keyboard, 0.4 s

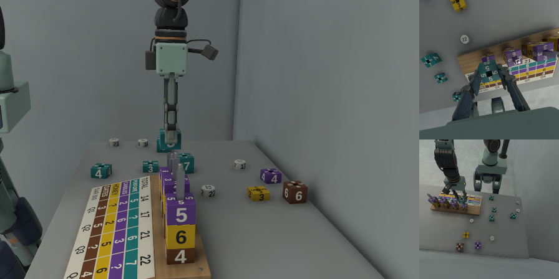R -77 207 793, 0 100 0, 16 0 -99, 43. Base. Camera 1197, 1 27 96, 100 -4 0

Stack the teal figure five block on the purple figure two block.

> f18 x11
